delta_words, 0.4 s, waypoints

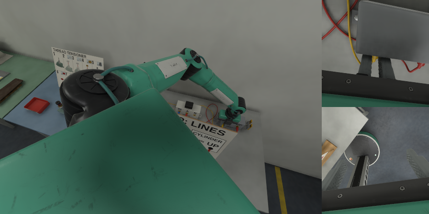R 530 250 -96, 0 100 0, 54 0 -84, 110. L 391 798 406, 0 100 -1, 95 0 -31, 12. Base. Head 57 56. Camera 845, 0 83 56, 100 0 0

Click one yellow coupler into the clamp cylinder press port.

R right 0 tipaway 0 L left 1 near 1 tipaway 0 open 18 B499500500
